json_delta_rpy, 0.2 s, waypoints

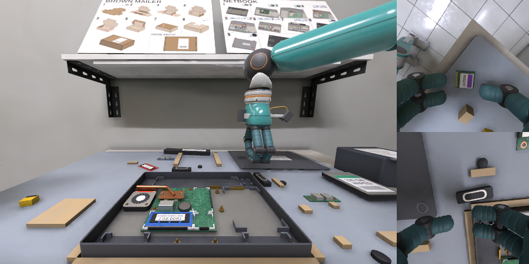R 523 -146 856, 0 0 -100, -100 5 0, 20, tips 0 -19 130, 12 18 131, -12 18 131. L 324 375 827, 0 -1 -100, 82 57 -1, 36, tips 0 27 129, 12 -26 131, -12 -26 131. Base. Head 0 8. Camera 189 0 978, 99 0 -14, 0 -100 0

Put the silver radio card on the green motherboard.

{"right": {"position": {"x": 0.1, "y": -0.1, "z": -0.1}, "thumb": {"thumb_x": 0.0, "thumb_y": -0.4, "thumb_z": 0.5}, "index": {"index_x": 0.0, "index_y": 0.2, "index_z": 0.3}, "middle": {"middle_x": 0.0, "middle_y": 0.2, "middle_z": 0.3}}, "left": {"position": {"x": 1.0, "y": 1.0, "z": -6.0}, "rotation": {"roll": 0.0, "pitch": 0.0, "yaw": -0.5}, "thumb": {"thumb_x": 0.0, "thumb_y": -0.2, "thumb_z": -0.1}, "index": {"index_x": 0.0, "index_y": -0.2, "index_z": 0.1}, "middle": {"middle_x": 0.0, "middle_y": 0.4, "middle_z": 0.2}}}
